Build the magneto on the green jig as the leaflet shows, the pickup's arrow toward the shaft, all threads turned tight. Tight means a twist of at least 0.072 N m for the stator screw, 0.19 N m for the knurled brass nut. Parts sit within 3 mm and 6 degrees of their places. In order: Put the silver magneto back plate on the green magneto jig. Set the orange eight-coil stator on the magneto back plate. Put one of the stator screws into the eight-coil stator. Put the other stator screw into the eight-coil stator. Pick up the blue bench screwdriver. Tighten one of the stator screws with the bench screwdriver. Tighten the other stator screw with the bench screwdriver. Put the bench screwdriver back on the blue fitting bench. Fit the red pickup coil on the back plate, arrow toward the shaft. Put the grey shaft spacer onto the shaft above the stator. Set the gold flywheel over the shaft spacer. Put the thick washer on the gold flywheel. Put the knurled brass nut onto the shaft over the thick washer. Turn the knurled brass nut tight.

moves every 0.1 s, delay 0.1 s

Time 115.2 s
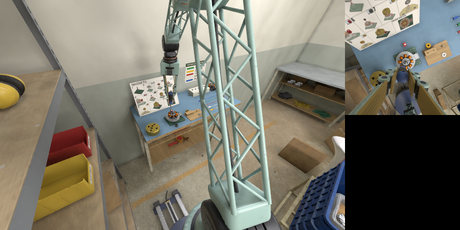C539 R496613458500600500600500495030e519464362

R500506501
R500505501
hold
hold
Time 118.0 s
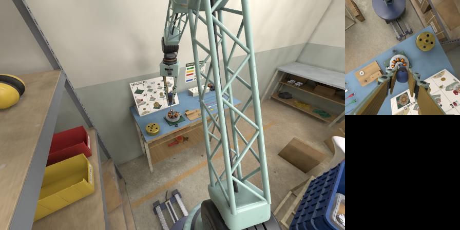C539 R496615458501600500407501537030e518465362

R500503500500542500500
R501503501500541501500
R501503501500541501500
R500503501500542500500
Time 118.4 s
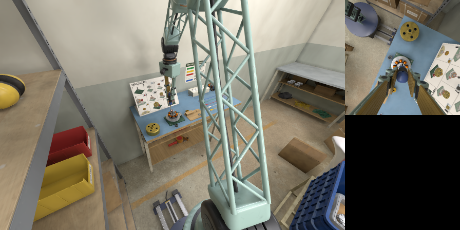C539 R496615458500600500444500583030e518465363

R500503500500542500500
R500503500501541500500
R501503500501542500500
R501503501500542500500
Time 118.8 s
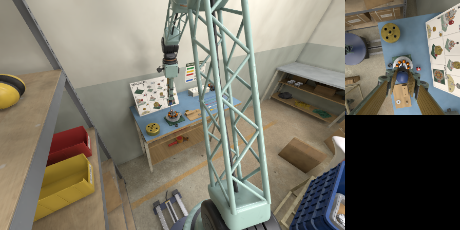C539 R496615458500600500494500600030e518465362

R501503501500542500500
R501503500500541500500
R500503500500541500500
R500503500500542499500
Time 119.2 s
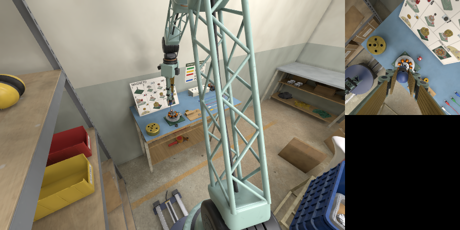C539 R496615458500600500552500586030e518465363

R501503500500542500500
R501503500500541500500
R501503500500531500500
R500503500500515499500
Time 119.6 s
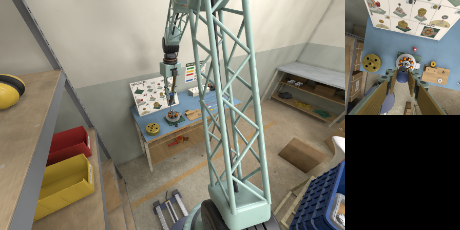C539 R496615458500600500590500544030e519465362

hold
hold
R500502500
R500499500
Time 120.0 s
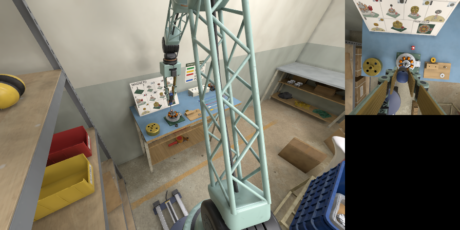C539 R496615458500600500590500543030e518465362

R500495500500497500500
R500495500500483500500
R500497500500468500500
R499500501500460500500
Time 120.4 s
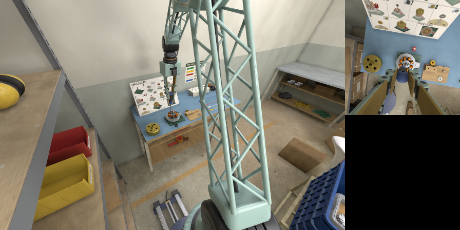C539 R496613458500600500577500563030e519464362

R500500501500459500500
R500499500500459500500
R500500500500459500500
R499499500500459500500
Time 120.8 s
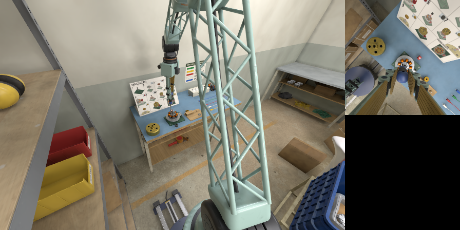C539 R496613458500600500520500598030e519464362

R499500500500459500500
R500500499500459500500
R500500499500459500500
R500500500500459500500
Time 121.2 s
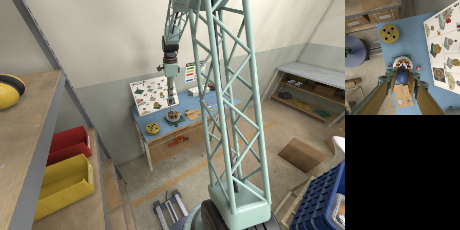C539 R496613458500600500468500595030e518464362

R500500500500459500500
R500500500500459500500
R500499499500459500500
R500499499500458500500
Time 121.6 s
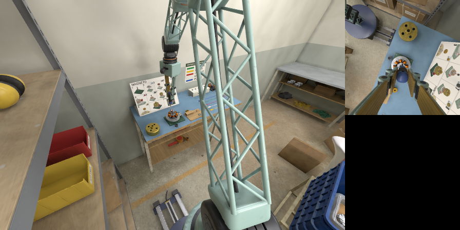C539 R496613458500600500420500560030e518464362

R500500500500458500500
R500500500500459500500
R500500500500459500500
R500499499500459500500
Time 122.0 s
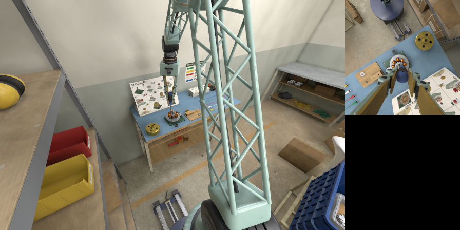C539 R496613458500600500400500496030e518464362

R500500500500459500500
R500500500500459500500
R500500500500458500500
R501499499500458500500
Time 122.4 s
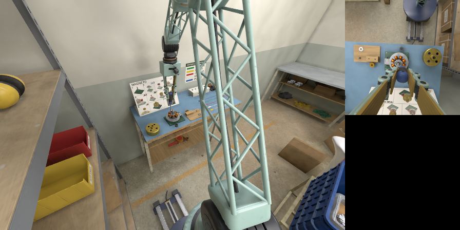C539 R496613458500600500421500439030e518464362

R501500500501459500500
R500500500500459500500
R500500500500459500500
R500500500500459500500
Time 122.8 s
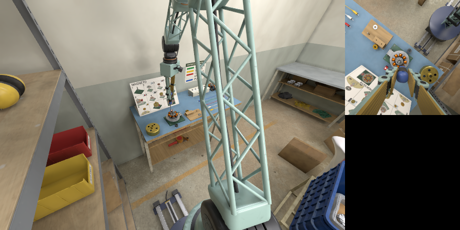C539 R496614458500600500469500405030e519464361

R501500500500459500500
R501499500500458500500
R500499500500458500500
R500499500500460500500
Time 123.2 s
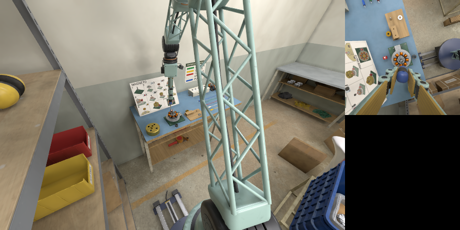C539 R496613458500600500529500404030e519464362

R500501500500473500500
R500501500500488500500
R500503500
R500504500
